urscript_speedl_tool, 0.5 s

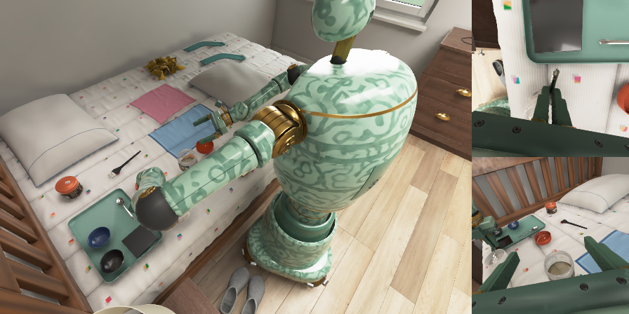R -148 713 743, -90 32 -31, -32 0 95, 110. L -271 837 416, -5 100 -6, -56 3 83, 7. Base. Camera 923, 2 76 65, 100 -2 0

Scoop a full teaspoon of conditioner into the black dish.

speedl(in_tool([0.000, 0.000, 0.000, 0.00, 0.00, 0.00]), a=5) # right
rq_move(0) # right
speedl(in_tool([0.025, 0.003, -0.020, -0.02, -0.38, 0.00]), a=5) # left
rq_move(255) # left
set_base([0.000, 0.000, 0.000])
